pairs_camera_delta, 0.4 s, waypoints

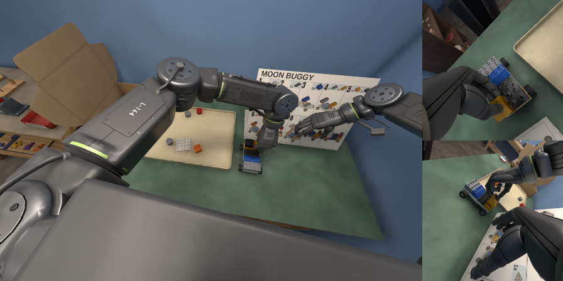R 374 -18 533, 1 52 86, -99 -10 7, 80, tips 13 -7 104, 18 85 106, 3 85 106, -11 86 102, -23 83 88. L 188 11 564, 6 21 98, 15 -97 20, 10, tips 13 -29 104, 20 -51 105, 6 -51 105, -9 -36 47, -18 -35 43. Camera 577, 0 -52 -86

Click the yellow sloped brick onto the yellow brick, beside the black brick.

R: position x=+0 y=+0 z=+0 rotation rx=+0.0 ry=+0.1 rz=+0.0 grip=+1 thumb thumb_x=+0 thumb_y=+0 thumb_z=+0 index index_x=+0 index_y=+1 index_z=+0 middle middle_x=+0 middle_y=+0 middle_z=+0 ring ring_x=+0 ring_y=+0 ring_z=+0 little little_x=+0 little_y=+2 little_z=-1 | L: position x=-4 y=+2 z=+5 rotation rx=-0.6 ry=-0.2 rz=+0.7 grip=-10 thumb thumb_x=+2 thumb_y=-11 thumb_z=-3 index index_x=-1 index_y=+6 index_z=-2 middle middle_x=+0 middle_y=+5 middle_z=-2 ring ring_x=+0 ring_y=+1 ring_z=+1 little little_x=+1 little_y=+1 little_z=+1
